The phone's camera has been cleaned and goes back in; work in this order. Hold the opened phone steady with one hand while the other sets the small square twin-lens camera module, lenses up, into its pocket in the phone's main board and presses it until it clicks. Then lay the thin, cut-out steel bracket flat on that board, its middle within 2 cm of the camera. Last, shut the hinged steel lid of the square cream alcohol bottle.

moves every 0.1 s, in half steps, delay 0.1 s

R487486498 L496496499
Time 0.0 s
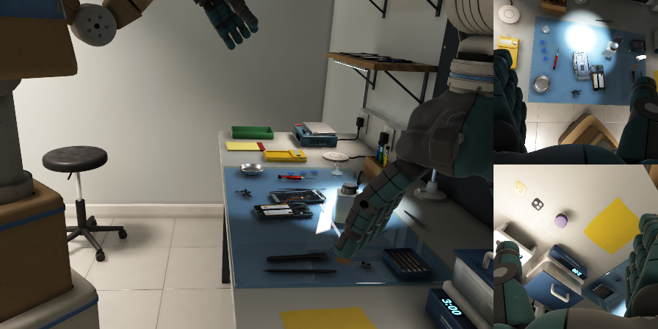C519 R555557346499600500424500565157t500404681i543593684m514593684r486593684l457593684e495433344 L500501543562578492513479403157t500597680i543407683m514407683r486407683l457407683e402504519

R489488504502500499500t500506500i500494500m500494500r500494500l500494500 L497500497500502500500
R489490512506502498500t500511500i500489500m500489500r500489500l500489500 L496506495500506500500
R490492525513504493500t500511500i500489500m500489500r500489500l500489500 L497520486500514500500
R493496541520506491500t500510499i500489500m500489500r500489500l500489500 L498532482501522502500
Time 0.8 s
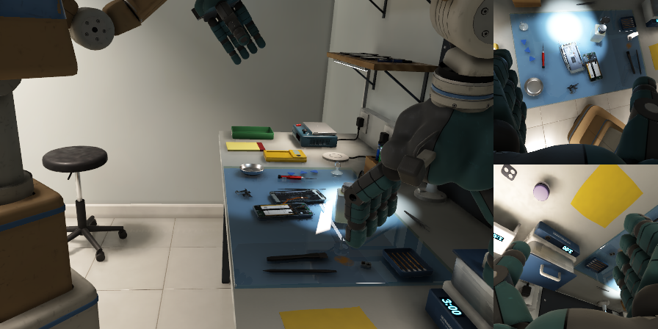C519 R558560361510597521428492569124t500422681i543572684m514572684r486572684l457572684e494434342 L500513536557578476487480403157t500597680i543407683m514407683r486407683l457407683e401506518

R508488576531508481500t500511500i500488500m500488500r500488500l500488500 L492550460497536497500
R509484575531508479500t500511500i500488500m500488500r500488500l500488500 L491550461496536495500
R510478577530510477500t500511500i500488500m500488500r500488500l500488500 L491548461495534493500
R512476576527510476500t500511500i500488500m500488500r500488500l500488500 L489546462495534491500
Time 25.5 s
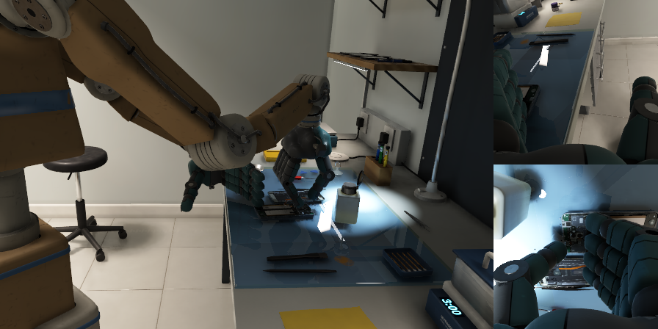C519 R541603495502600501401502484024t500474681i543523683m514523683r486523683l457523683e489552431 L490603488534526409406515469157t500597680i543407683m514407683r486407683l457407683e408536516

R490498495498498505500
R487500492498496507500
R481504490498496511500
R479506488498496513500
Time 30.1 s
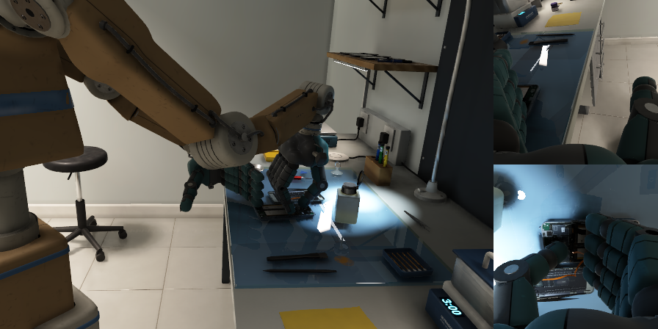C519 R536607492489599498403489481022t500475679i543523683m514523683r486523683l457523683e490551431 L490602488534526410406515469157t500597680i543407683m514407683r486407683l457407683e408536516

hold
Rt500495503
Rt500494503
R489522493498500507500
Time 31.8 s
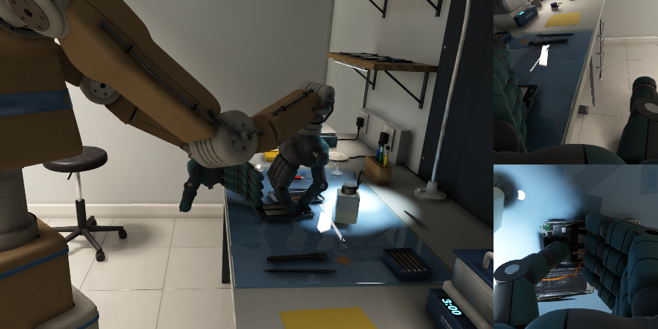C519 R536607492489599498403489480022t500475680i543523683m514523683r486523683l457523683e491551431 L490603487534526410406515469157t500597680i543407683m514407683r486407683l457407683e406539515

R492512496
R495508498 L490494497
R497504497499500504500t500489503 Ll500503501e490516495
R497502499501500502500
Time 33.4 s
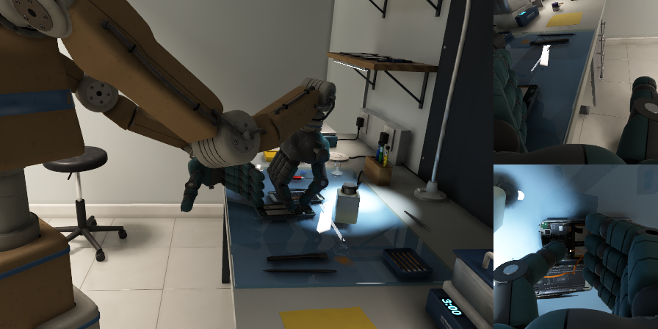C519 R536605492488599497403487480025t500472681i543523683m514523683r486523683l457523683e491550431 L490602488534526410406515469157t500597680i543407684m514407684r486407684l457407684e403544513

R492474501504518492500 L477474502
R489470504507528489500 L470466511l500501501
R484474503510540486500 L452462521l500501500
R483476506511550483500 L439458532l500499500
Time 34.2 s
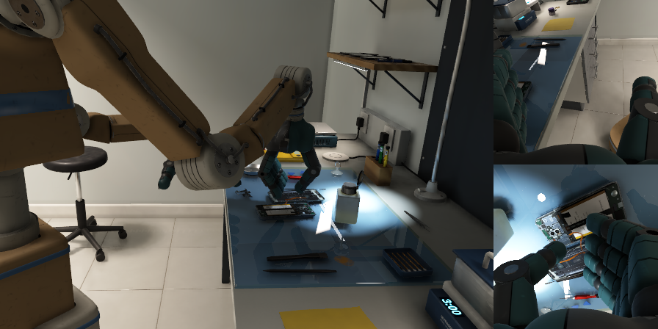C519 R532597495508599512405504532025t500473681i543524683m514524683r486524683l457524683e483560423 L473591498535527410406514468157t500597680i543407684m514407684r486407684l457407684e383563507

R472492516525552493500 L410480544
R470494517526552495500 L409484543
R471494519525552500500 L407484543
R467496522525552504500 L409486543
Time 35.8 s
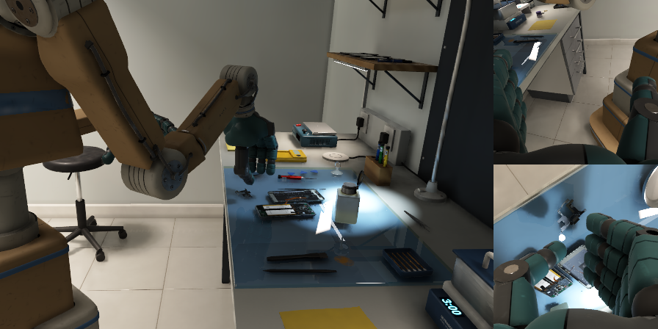C519 R508597515516596523542472586025t500473681i543524683m514524683r486524683l457524683e458568436 L433585518536526410407514467157t500597680i543407684m514407684r486407684l457407684e353571517

R484506514491552522500
R485508512490554520500
R488510508489554517500
R492512507488552513500
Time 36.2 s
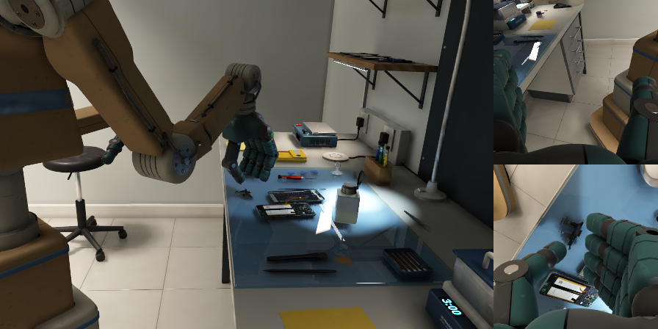C519 R504599518506599511576488564025t500473681i543524683m514524683r486524683l457524683e461563444 L433585518536526410407514467157t500597680i543407684m514407684r486407684l457407684e352571517

R492516507489546510500
R493516505492536507500
R496514501495524504500
R497510499499512503500
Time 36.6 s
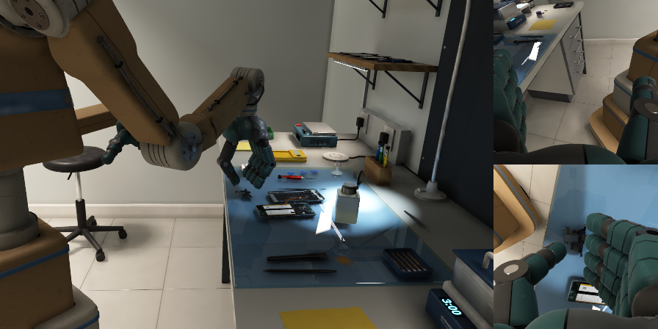C519 R502603520500600500594500535025t500473681i543524683m514524683r486524683l457524683e464559449 L433585518536526410407514467157t500597680i543407684m514407684r486407684l457407684e352571517

hold
hold
hold
hold
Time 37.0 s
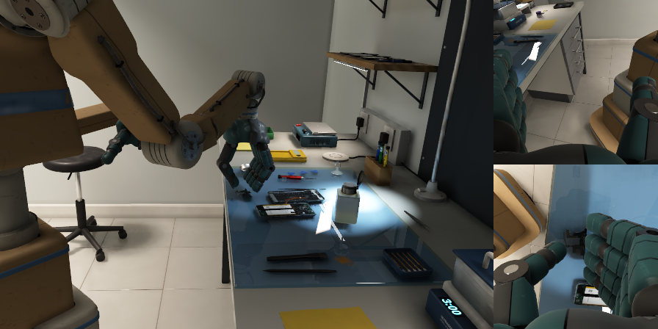C519 R502605520499600500596501530025t500473681i543524683m514524683r486524683l457524683e464558450 L433585518536526410407514467157t500597680i543407684m514407684r486407684l457407684e352571517

hold
R503498497 L502500499
hold
R501498497500502500500
hold
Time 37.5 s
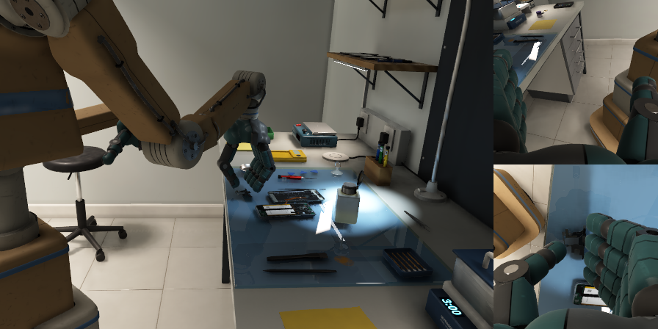C519 R503605520499600500595501530025t500473681i543524683m514524683r486524683l457524683e464558450 L434585518536526410407514467157t500597680i543407684m514407684r486407684l457407684e353571517

hold
hold
R499500496500498500500
R497504497
R497508497501498497500
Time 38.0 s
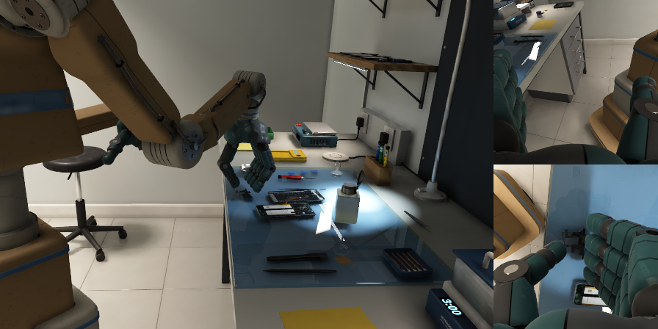C519 R503605520499600500596501529025t500473681i543524683m514524683r486524683l457524683e464558450 L434585518536526410407514467157t500597680i543407684m514407684r486407684l457407684e353571517

R497508499501496497500
R497506499
R497504499
R499504498
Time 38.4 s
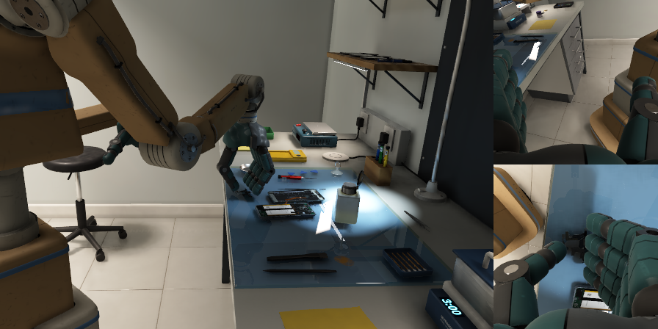C519 R502607520500600500595500531025t500473681i543524683m514524683r486524683l457524683e463559449 L434585518536526410407514467157t500597680i543407684m514407684r486407684l457407684e353571517

R499504498
R499504498
R499504496
R499504496
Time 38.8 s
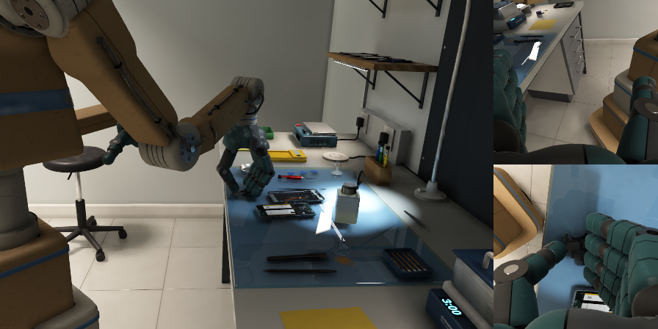C519 R502609520500600500595500531025t500473681i543524683m514524683r486524683l457524683e463559449 L434585518536526410407514467157t500597680i543407684m514407684r486407684l457407684e353571517

R499496498
Rt500499500
hold
hold
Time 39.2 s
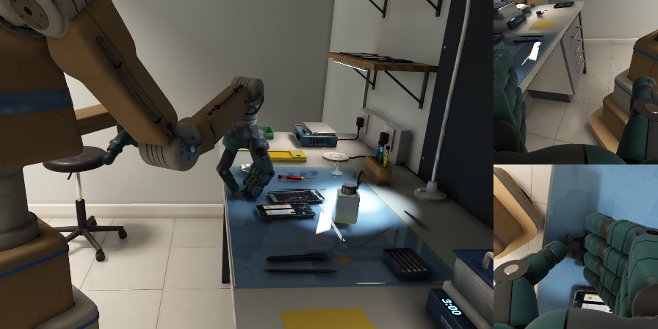C519 R502609520500600500595500531025t500474680i543524683m514524683r486524683l457524683e463559449 L434585518536526410407514467157t500597680i543407684m514407684r486407684l457407684e353571517

R499496496
hold
R499500496
R499504498
R499504498
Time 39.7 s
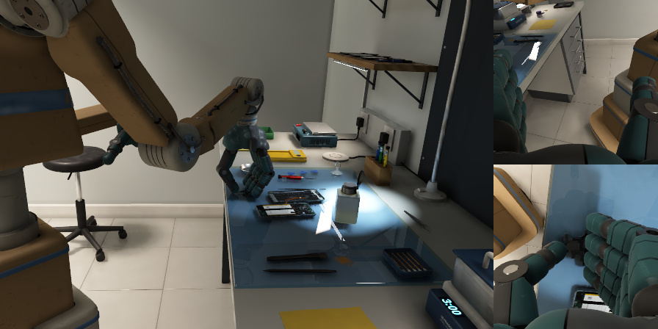C519 R502609520500600500595500531025t500473680i543524683m514524683r486524683l457524683e463560449 L434585518536526410407514467157t500597680i543407684m514407684r486407684l457407684e353571517

hold
hold
R501504497500500500500
R499506498499500503500
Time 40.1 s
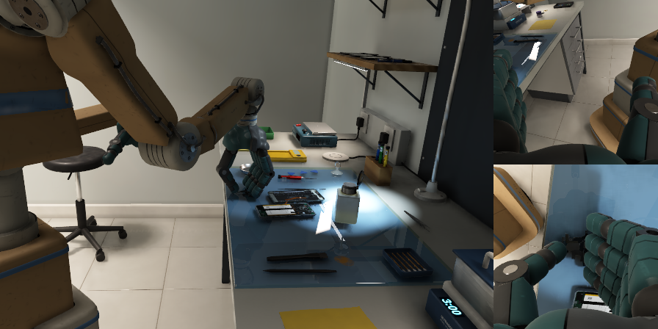C519 R502609520499600500595501531025t500473680i543524683m514524683r486524683l457524683e463559449 L434585518536526410407514467157t500597680i543407684m514407684r486407684l457407684e353571517

hold
R499504496t500500501
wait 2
Rt500505500i500496500m500496500r500496500l500496500
hold
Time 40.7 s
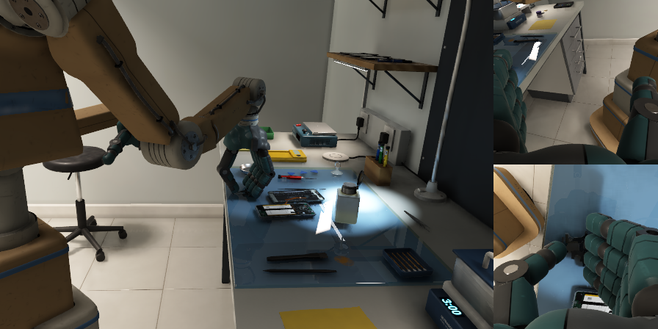C519 R502609520498600499595502531025t500473680i543524683m514524683r486524683l457524683e464559449 L434585518536526410407514467157t500597680i543407684m514407684r486407684l457407684e353571517

Rt500505500i500496500m500496500r500496500l500496500
Rt500505500i500496500m500496500r500496500l500496500
Rt500505500i500496500m500496500r500496500l500496500
Ri500496500m500496500r500496500l500496500
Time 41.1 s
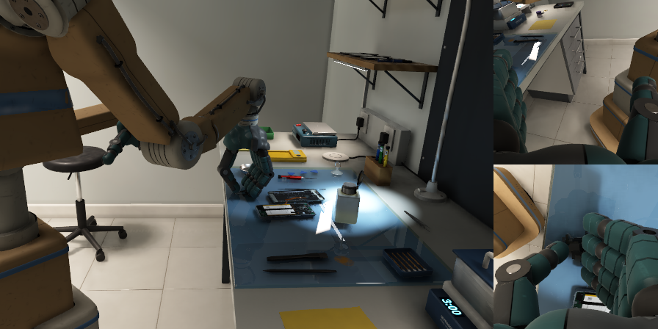C519 R502609520498600499595502531017t500477680i543519683m514519683r486519683l457519683e464559449 L434585518536526410407514467157t500597680i543407684m514407684r486407684l457407684e353571517

Rt500505500i500496500m500496500r500496500l500496500
Ri500496500m500496500r500496500l500496500
Rt500499500i500496500m500501500r500496500l500496500
Ri500496500r500496500l500496500
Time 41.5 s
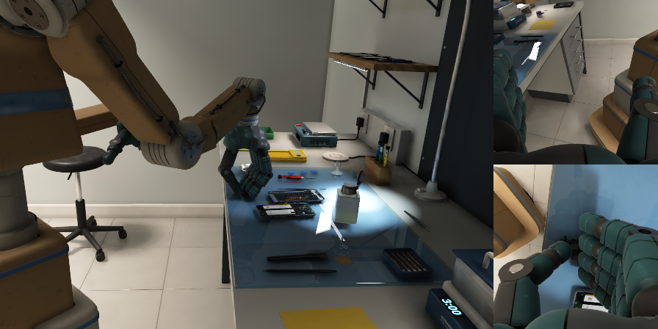C519 R502609520498600499595502531008t500481680i543515683m514515683r486515683l457515683e464559449 L434585518536526410407514467157t500597680i543407684m514407684r486407684l457407684e353571517

Ri500495500r500495500l500501500
Rl500501500
hold
Ri500495500r500495500
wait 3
Ri500500501r500499500
Rt500504498i500498499m500498499r500498499l500498499
Rt500509497i500496499m500496499r500496499l500496499
Rt500512495i500494498m500494498r500494498l500494498
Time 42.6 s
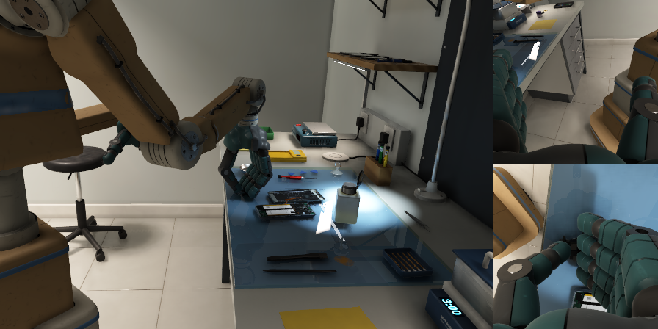C519 R502609520499600500595502531008t500479680i543513683m514513683r486513683l457513683e464559449 L434585518536526410407514467157t500597680i543407684m514407684r486407684l457407684e353571517

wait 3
R496500495
R498496494
R500484494502494499500
R502470493503488497500
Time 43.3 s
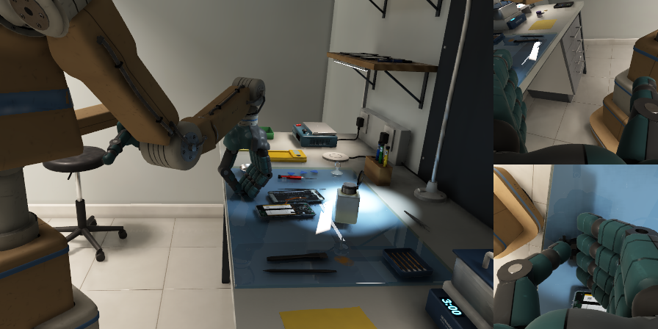C519 R502609520499600499595502532007t500480679i543512683m514512683r486512683l457512683e463559449 L434585518536526410407514467157t500597680i543407684m514407684r486407684l457407684e353571517

R504462492507476495500
R505462490510462492500
R510470486512452487500
R513478483514446485500
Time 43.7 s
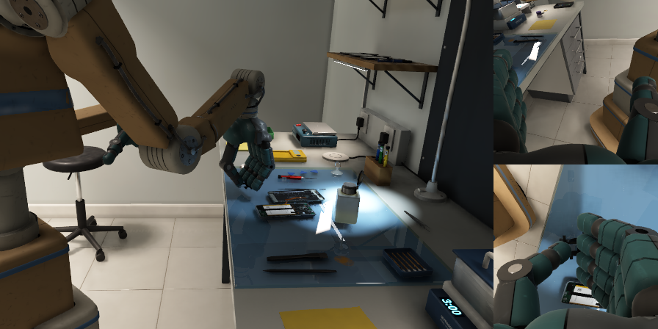C519 R503602519502600505588496548007t500480679i543512683m514512683r486512683l457512683e463561447 L434585518536526410407514467157t500597680i543407684m514407684r486407684l457407684e353571517

R517484481510444481500
R519486481510446480500
R522486479508446476500
R524488477508446474500
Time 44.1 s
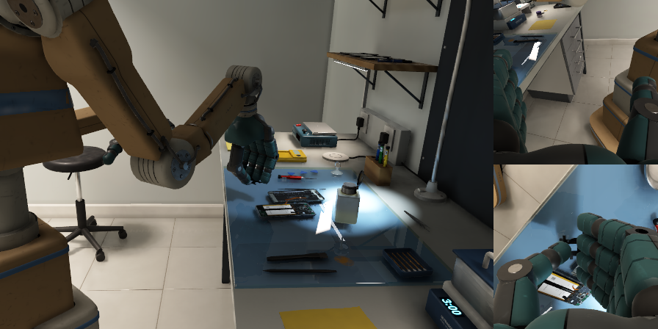C519 R507599515511598517560480578007t500480679i543512683m514512683r486512683l457512683e460566439 L434585518536526410407514467157t500597680i543407684m514407684r486407684l457407684e353571517

R525490474503446473500
R529492473501446472500
R532492472496446472500
R532492472493446473500
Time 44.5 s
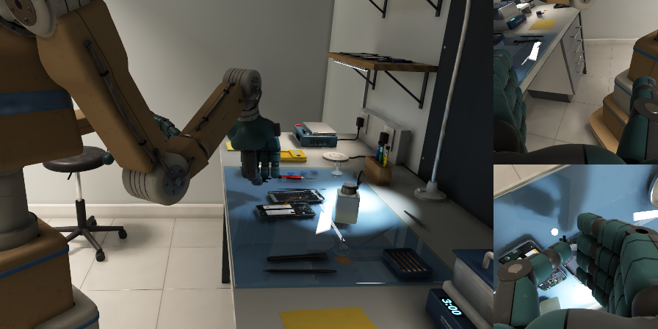C519 R513597511521594527519469593007t500480679i543512683m514512683r486512683l457512683e459571430 L434585518536526410407514467157t500597680i543407684m514407684r486407684l457407684e353571517

R535492473489446474500
R536494470483446476500
R537494472480446479500
R537494472479446482500
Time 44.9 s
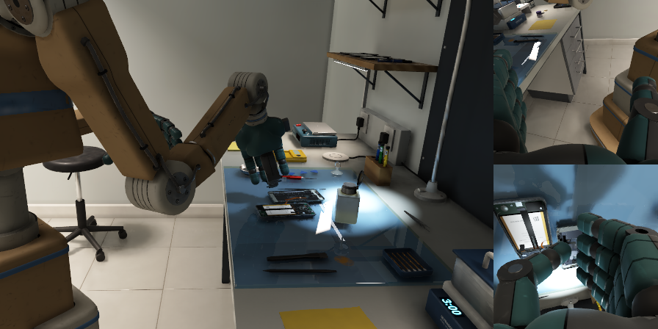C519 R521596505527592530474477594007t500480679i543512683m514512683r486512683l457512683e464571423 L434585518536526410407514467157t500597680i543407684m514407684r486407684l457407684e353571517

R535494473478446486500
R533496474477446489500
R532498476475446494500
R531500479472444499500
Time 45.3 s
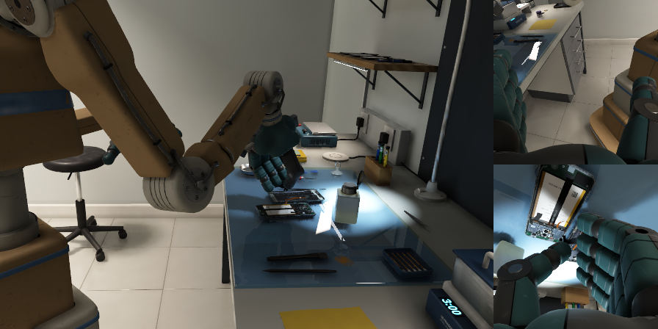C519 R529596499525593526436496577007t500480679i543512683m514512683r486512683l457512683e473568418 L434585518536526410407514467157t500597680i543407684m514407684r486407684l457407684e353571517

R528500482473444503500
R524502483474446505500
R521504486477446508500
R517506488478444510500
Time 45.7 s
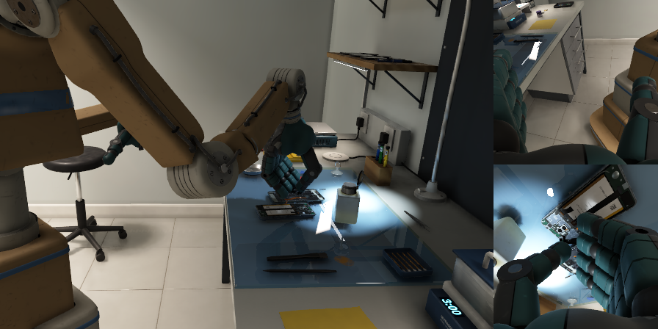C519 R536597494513598514408507539007t500480679i543512683m514512683r486512683l457512683e485559421 L434585518536526410407514467157t500597680i543407684m514407684r486407684l457407684e353571517

R515508488481444511500
R512510492483446512500
R509514495488452513500
R505516496491460512500
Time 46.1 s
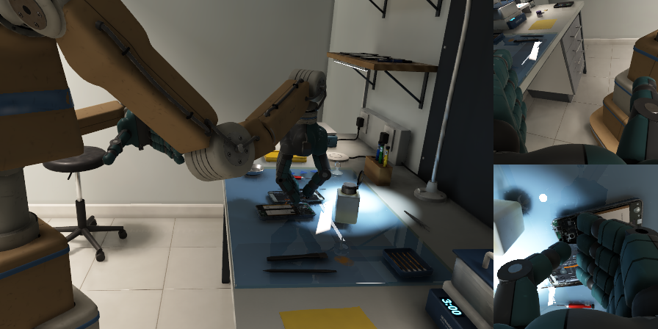C519 R539600492501600504400501503007t500480679i543512683m514512683r486512683l457512683e490554426 L434585518536526410407514467157t500597680i543407684m514407684r486407684l457407684e353571517

R503514497494474506500
R499508498497486503500
R497502499
hold
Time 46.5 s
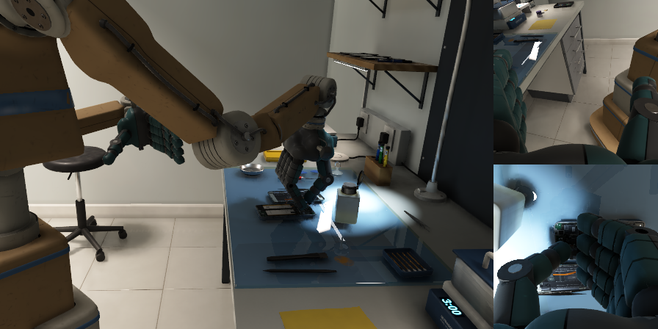C519 R540604492494600499402494481007t500480679i543512683m514512683r486512683l457512683e492550430 L434585518536526410407514467157t500597680i543407684m514407684r486407684l457407684e353571517

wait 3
R496496499
hold
R496496499
hold
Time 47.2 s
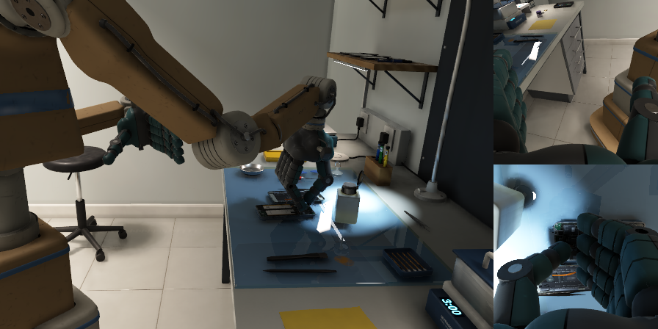C519 R540604492494600499402494481007t500480679i543512683m514512683r486512683l457512683e492550430 L434585518536526410407514467157t500597680i543407684m514407684r486407684l457407684e353571517

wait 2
R498500501
R501502502
R501504502
R503504501
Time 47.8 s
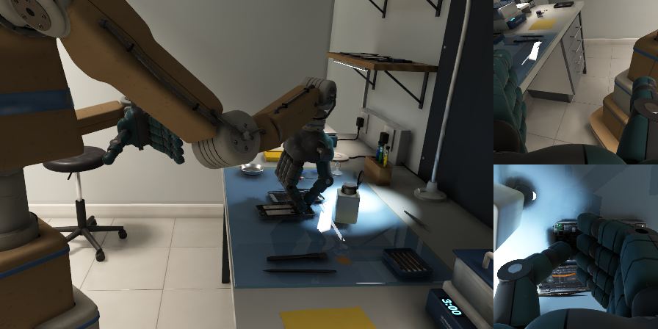C519 R540605492494600499402494481007t500480679i543512683m514512683r486512683l457512683e491550430 L434585518536526410407514467157t500597680i543407684m514407684r486407684l457407684e353571517

R503504501
R503502501
R500502500
R497502499
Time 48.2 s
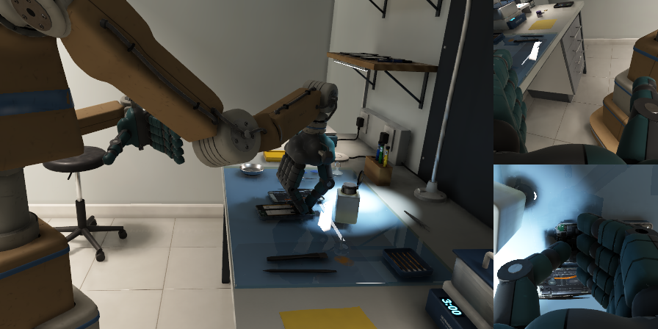C519 R542607493494600499402494481007t500480679i543512683m514512683r486512683l457512683e492550431 L434585518536526410407514467157t500597680i543407684m514407684r486407684l457407684e353571517

R496502499500500500500
R496502499
R497500499
R497502499
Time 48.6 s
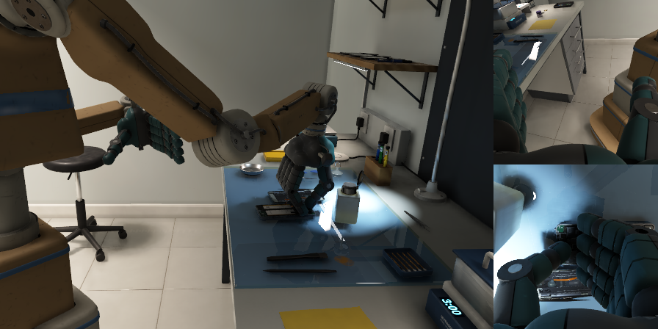C519 R541608493494600499402494481007t500480679i543512683m514512683r486512683l457512683e491550431 L434585518536526410407514467157t500597680i543407684m514407684r486407684l457407684e353571517

R497502499
R497496499
hold
hold
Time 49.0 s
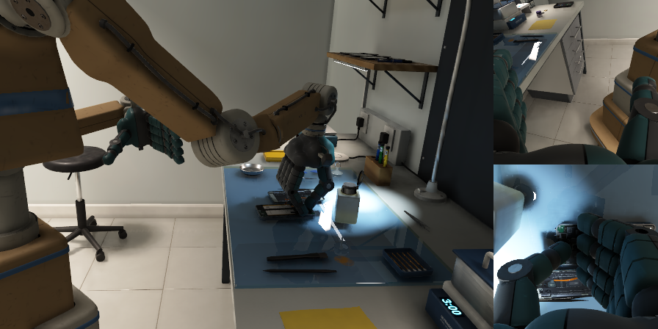C519 R541608493494600499402494481007t500480679i543512683m514512684r486512683l457512683e491550431 L434585518536526410407514467157t500597680i543407684m514407684r486407684l457407684e353571517

hold
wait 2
Rt500511496i500495498m500495498r500495498l500495498
R497494497t500506498i500500499m500500499r500500499l500500499
Rt500498501i500507500m500507500r500507500l500507500
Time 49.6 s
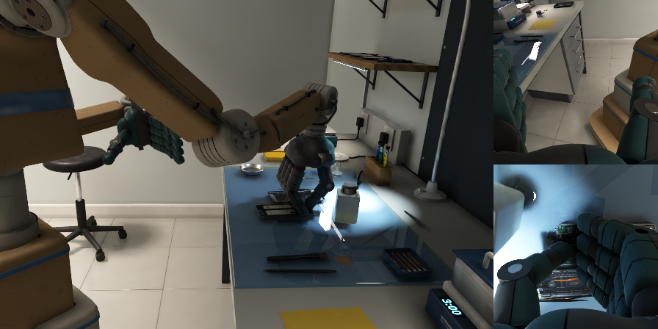C519 R541608493494600499402494481007t500480679i543512683m514513684r486512683l457512683e491550431 L434585518536526410407514467157t500597680i543407684m514407684r486407684l457407684e353571517

Rt500493501i500510500m500510500r500510500l500510500
Rt500492501i500509500m500510500r500510500l500510500
Rt500493501r500506500l500506500
Rt500496501m500503500
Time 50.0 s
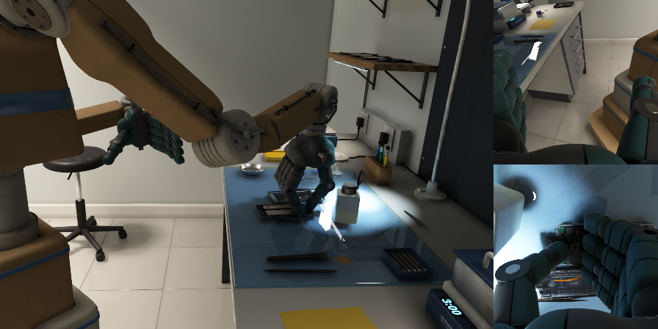C519 R541608493494600499402494481021t500476680i543522683m514522683r486522683l457522683e491550431 L434585518536526410407514467157t500597680i543407684m514407684r486407684l457407684e353571517

Rm500501500
hold
hold
Rt500499500
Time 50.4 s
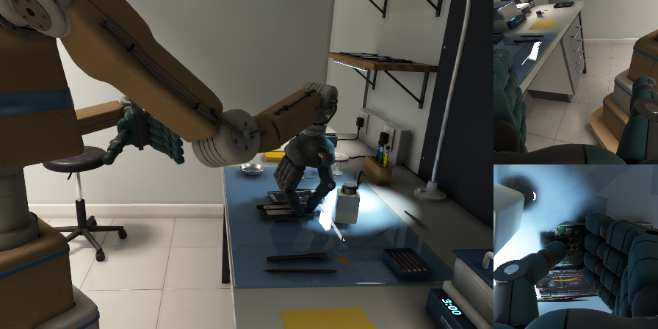C519 R541607493494600499402494481024t500474680i543523683m514523683r486523683l457523683e491550431 L434585518536526410407514467157t500597680i543407684m514407684r486407684l457407684e353571517

hold
R497494499
R496488499
R497476499
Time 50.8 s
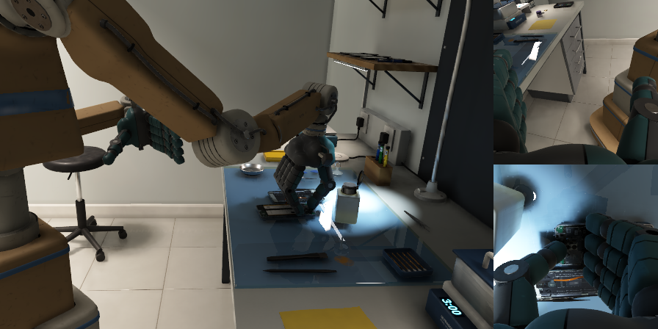C519 R541607493494600499402494481024t500473680i543523683m514523683r486523683l457523683e491550431 L434585518536526410407514467157t500597680i543407684m514407684r486407684l457407684e353571517

R497460499
R497454499
R496472499
R496490499
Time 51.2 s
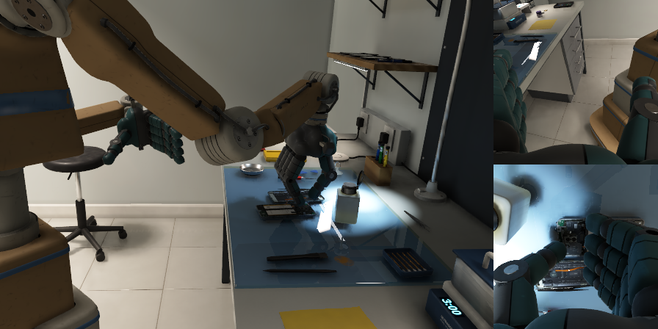C519 R542600493494600499402494481025t500473680i543523683m514523683r486523683l457523683e493549431 L434585518536526410407514467157t500597680i543407684m514407684r486407684l457407684e353571517

hold
hold
R497488499501502497500t500496500i500504500m500504500r500504500l500504500
R499476496504504494500t500490500i500510500m500510500r500510500l500510500
R502462495508510487500t500485500i500515500m500515500r500515500l500515500
